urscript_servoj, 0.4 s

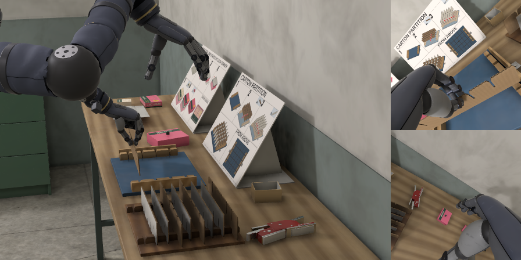R joints 87 27 -66 104 -123 101 -113, 558 -69 463, 0 0 -100, 100 0 0, 96, tips 15 -12 123, 21 106 124, 4 106 125, -13 107 122, -28 104 102. L joints -28 58 6 106 23 -35 39, 438 488 120, 16 10 -98, -97 -16 -18, 0, tips 15 -41 124, 24 -53 126, 7 -54 125, -10 -42 56, -22 -42 51. Torso joints 854. Base. Camera 509 -1454 789, 6 95 -31, 100 -7 -1
servoj([1.5211, 0.4724, -1.1511, 1.8231, -2.1536, 1.7595, -1.9801]) # right
rq_move(0) # right
set_thumb([0.015, -0.012, 0.123]) # right
set_index([0.021, 0.106, 0.124]) # right
set_middle([0.004, 0.106, 0.125]) # right
set_ring([-0.013, 0.107, 0.122]) # right
set_little([-0.028, 0.104, 0.102]) # right
servoj([-0.4864, 1.0167, 0.0974, 1.8456, 0.4024, -0.6126, 0.6755]) # left
rq_move(255) # left
set_thumb([0.015, -0.041, 0.124]) # left
set_index([0.024, -0.053, 0.126]) # left
set_middle([0.007, -0.054, 0.125]) # left
set_ring([-0.010, -0.042, 0.056]) # left
set_little([-0.022, -0.042, 0.051]) # left
set_torso([0.854])
set_base([0.000, 0.000, 0.0000])

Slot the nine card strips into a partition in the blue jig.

servoj([1.5214, 0.4716, -1.1515, 1.8221, -2.1538, 1.7596, -1.9804]) # right
servoj([-0.4848, 1.0097, 0.0936, 1.8382, 0.3944, -0.6078, 0.6734]) # left
set_thumb([0.017, -0.057, 0.118]) # left
set_index([0.022, -0.045, 0.122]) # left
set_middle([0.006, -0.047, 0.121]) # left
set_ring([-0.010, -0.042, 0.057]) # left
set_little([-0.021, -0.042, 0.051]) # left
